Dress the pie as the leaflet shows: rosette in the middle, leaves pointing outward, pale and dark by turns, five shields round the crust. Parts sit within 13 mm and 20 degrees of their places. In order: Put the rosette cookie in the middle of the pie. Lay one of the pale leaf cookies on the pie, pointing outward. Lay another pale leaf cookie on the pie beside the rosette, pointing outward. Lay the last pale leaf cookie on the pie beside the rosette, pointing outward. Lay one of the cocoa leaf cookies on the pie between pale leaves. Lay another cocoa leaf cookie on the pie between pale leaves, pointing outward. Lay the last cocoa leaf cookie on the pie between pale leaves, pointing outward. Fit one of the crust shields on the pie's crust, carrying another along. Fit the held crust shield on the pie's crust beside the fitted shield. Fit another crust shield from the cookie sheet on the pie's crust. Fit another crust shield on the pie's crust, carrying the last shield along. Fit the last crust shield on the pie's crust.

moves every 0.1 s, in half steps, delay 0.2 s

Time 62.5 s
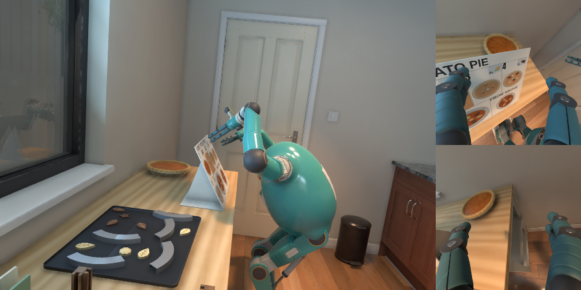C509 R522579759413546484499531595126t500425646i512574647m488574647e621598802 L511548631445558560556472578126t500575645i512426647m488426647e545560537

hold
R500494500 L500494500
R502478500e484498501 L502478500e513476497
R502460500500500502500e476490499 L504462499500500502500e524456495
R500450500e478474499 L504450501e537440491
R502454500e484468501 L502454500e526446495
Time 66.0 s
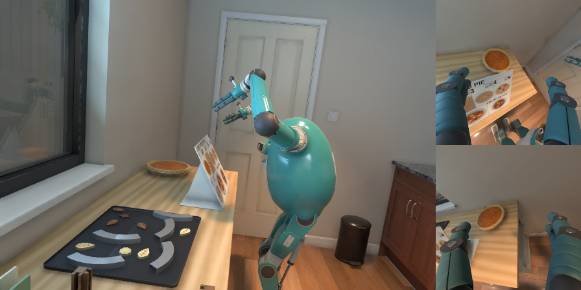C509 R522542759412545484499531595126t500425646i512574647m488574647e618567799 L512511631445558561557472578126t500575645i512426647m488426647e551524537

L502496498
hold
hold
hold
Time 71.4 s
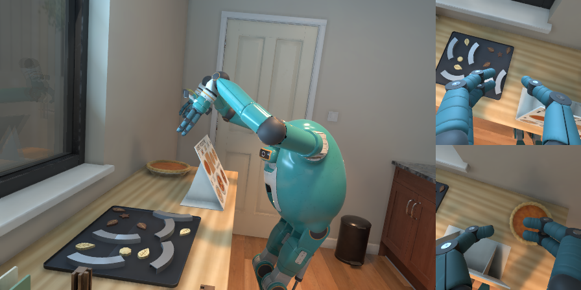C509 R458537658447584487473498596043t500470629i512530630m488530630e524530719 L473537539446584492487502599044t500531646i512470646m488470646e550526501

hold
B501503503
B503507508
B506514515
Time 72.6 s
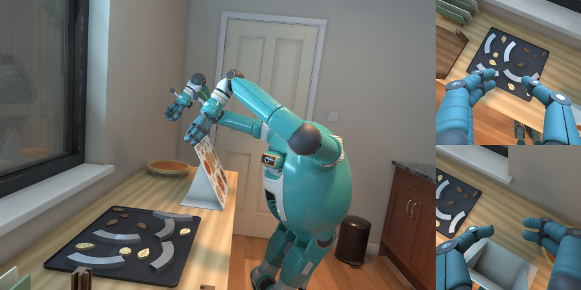C509 R449537605451584478455498590043t500470629i512530630m488530630e504530677 L485537490449584482469502595044t500531646i512470646m488470646e567526467

B512531533
B510527529
B509523525
B507518520
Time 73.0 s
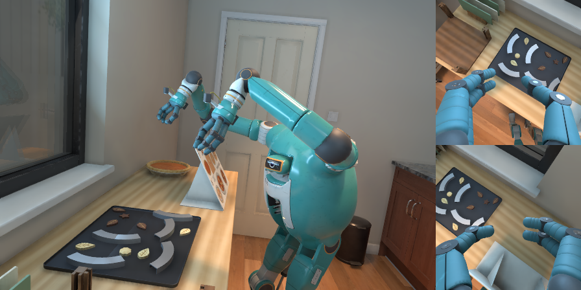C509 R448537575453584473447498585043t500470629i512530630m488530630e494530650 L494537465451584477460502592044t500531646i512470646m488470646e580526448

B505513513
B503507507
B502503504
B505505508
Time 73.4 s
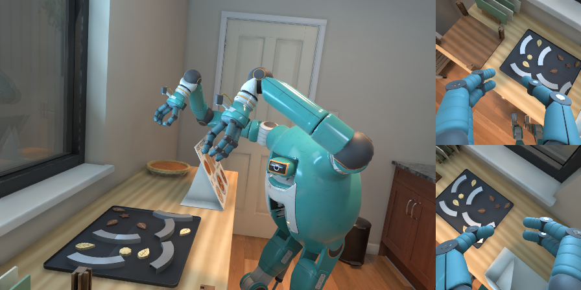C509 R449537556455584470442498581043t500470629i512530630m488530630e490530634 L502537448452584474454501589044t500531646i512470646m488470646e589526437

B511512517
B516520526
B521526533
B524531538
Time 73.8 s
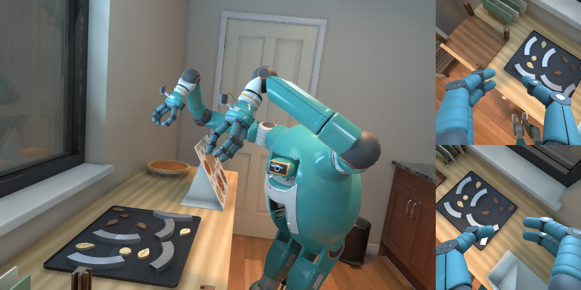C509 R448537550456584468440498580043t500470629i512530630m488530630e488530627 L505536444453584472452502588044t500531646i512470646m488470646e592526433

B526534542
B526535545
B526534545
B526532542
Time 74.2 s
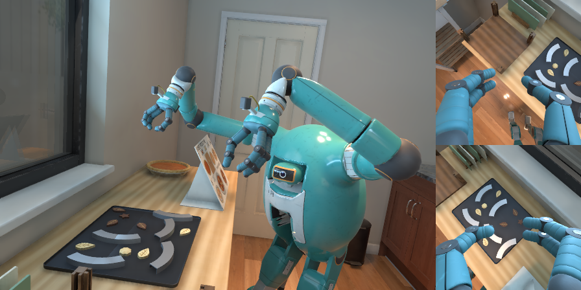C509 R449537510460584463430498571043t500470629i512530630m488530630e479530597 L518537412457584466441502581044t500531646i512470646m488470646e604526416

B524530538
B520526533
B515520527
B510513518
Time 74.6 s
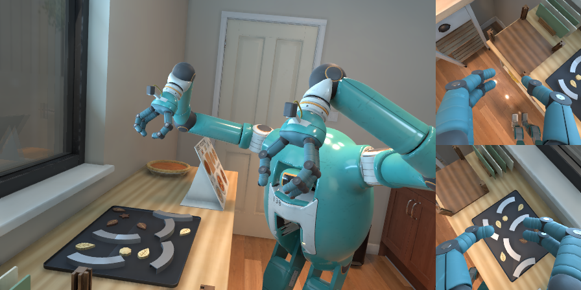C509 R453537476465584459422498563043t500470629i512530630m488530630e473530562 L534537387461584462432502573044t500531646i512470646m488470646e621526399

B505506509
hold
hold
hold
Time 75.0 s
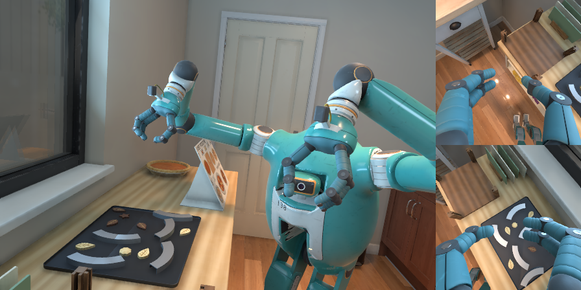C509 R458537459467584457418498558043t500470629i512530630m488530630e472530546 L543537375463584460428501569044t500531646i512470646m488470646e629526393

hold
hold
hold
hold
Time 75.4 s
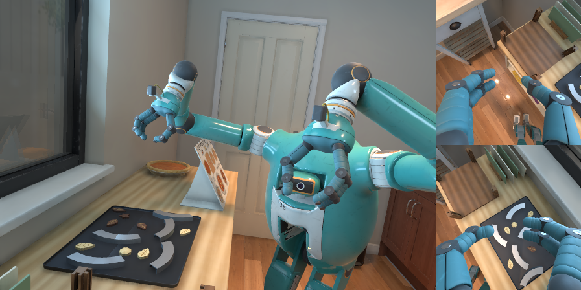C509 R457537460467584457419498558043t500470629i512530630m488530630e472530546 L543537376463584460428502569044t500531646i512470646m488470646e629526393

R481534501507500495500
R463570500513500490500
R462592498516500487500
R473600498519500488500
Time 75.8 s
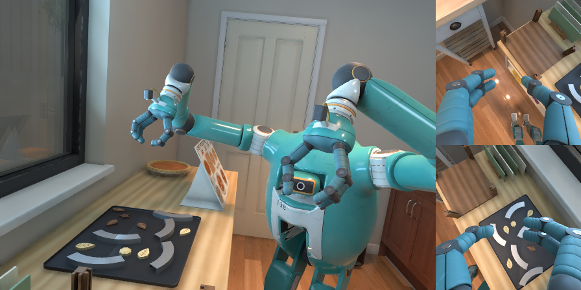C509 R455542460469586460419498558043t500470629i512530630m488530630e472531546 L543537376463584460428502569044t500531646i512470646m488470646e629526393

R482606499519500488500
R485606500519500488500
R487606499518500486500
R490606497518502486500
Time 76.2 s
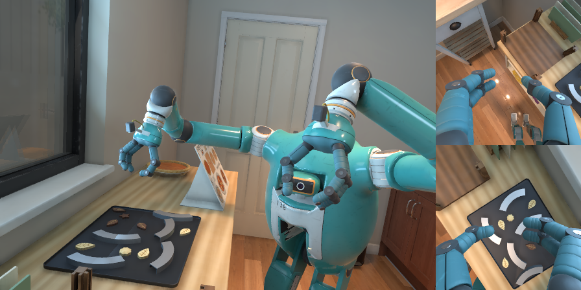C509 R449565460478594473418498558043t500470629i512530630m488530630e471539544 L543537376463584460428502569044t500531646i512470646m488470646e629526393

R492606497519502488500
R492608497519500488500
R493608499517500489500
R495604498517500489500
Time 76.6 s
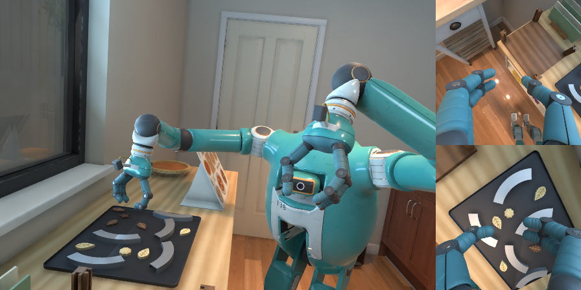C509 R447589460488598487418498558043t500470629i512530630m488530630e472547539 L543537376463584460428502569044t500531646i512470646m488470646e629526393

R497590499515500489500
R499572498511500491500
R499540498507500495500
R500512500
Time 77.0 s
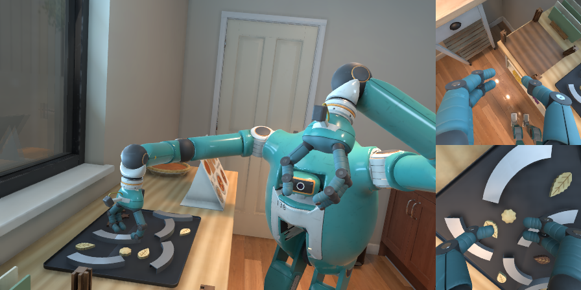C509 R447610460497600499418498558043t500470629i512530630m488530630e475555531 L543537376463584460428502569044t500531646i512470646m488470646e629526393

hold
hold
hold
hold
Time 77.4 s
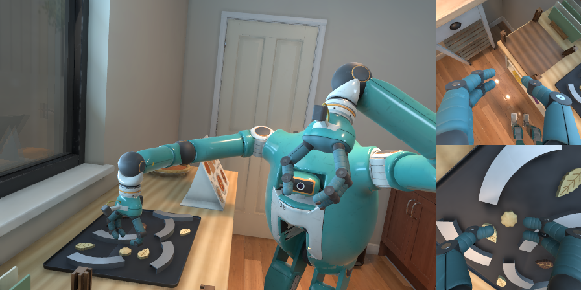C509 R447614460498600501418498557043t500470629i512530630m488530630e476557528 L543537376463584460428502569044t500531646i512470646m488470646e629526393

hold
R498500501
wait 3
R501514502
R500528504
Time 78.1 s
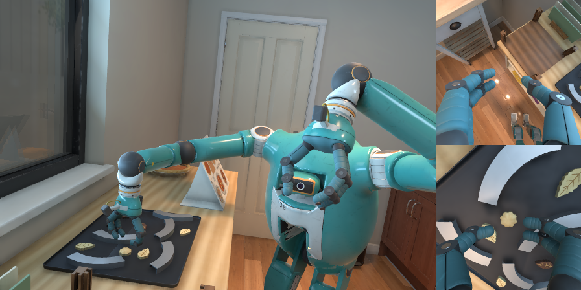C509 R446614460498600501418498557043t500470629i512530630m488530630e476557528 L543537376463584460428502569044t500531646i512470646m488470646e629526393

R502532504
R500526500
R500520500
R500514500
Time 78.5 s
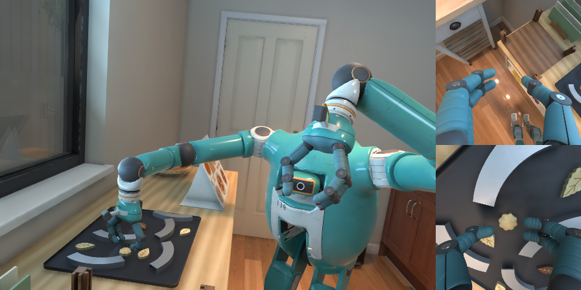C509 R447618461498600501418498557043t500470629i512530630m488530630e476559529 L543537376463584460428502569044t500531646i512470646m488470646e629526393

R502512499
R503512497
hold
R500502500
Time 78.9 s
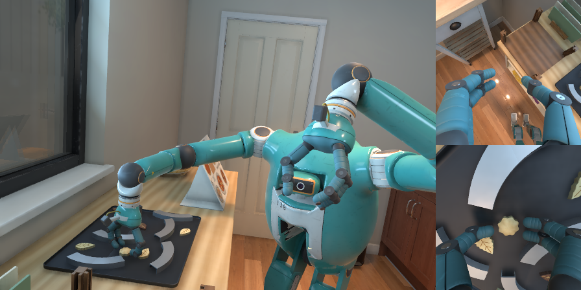C509 R447622461498600501418498558043t500470629i512530630m488530630e477561529 L543537376463584460428502569044t500531646i512470646m488470646e629526393

hold
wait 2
R500502500500502500500
hold
R500504500
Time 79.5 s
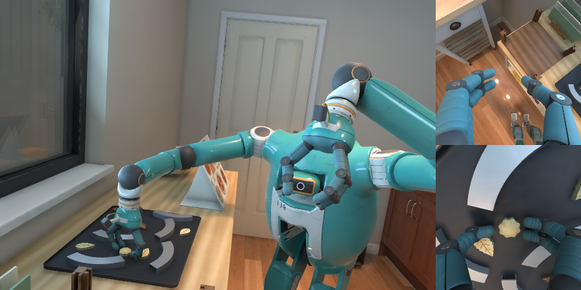C509 R447623460498600501418498557043t500470629i512530630m488530630e477562528 L543537376463584460428502569044t500531646i512470646m488470646e629526393

R500506500
R501508502
R500500500
Rt500499501
